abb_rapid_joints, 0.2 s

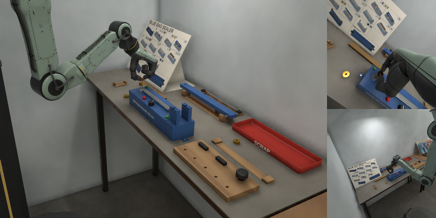R joints -10 -3 123 -5 -86 9, 520 79 114, -4 1 -100, 100 0 -4, 6, tips 22 38 129, 25 71 130, 8 54 75, -13 52 68. Torso joints 686. Base. Camera -225 -1154 671, 51 74 -43, 83 -56 2
MoveAbsJ [-9.9,-3.0,122.8,-5.1,-85.5,8.6], vmax, fine, tool0;
g_MoveTo 5.8;
Set_thumb [22.2,37.9,129.3];
Set_index [24.6,71.2,130.4];
Set_middle [8.0,54.4,75.4];
Set_ring [-13.4,51.7,67.6];
Set_torso [686.1];
Set_base [0.0,0.0,0.0];

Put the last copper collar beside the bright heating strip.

MoveAbsJ [-8.7,-3.3,122.7,-3.2,-84.9,8.9], vmax, fine, tool0;
g_MoveTo 0.0;
Set_thumb [22.5,42.9,127.0];
Set_index [25.1,66.9,127.9];
Set_middle [8.1,54.5,75.2];
Set_ring [-13.3,51.0,68.2];
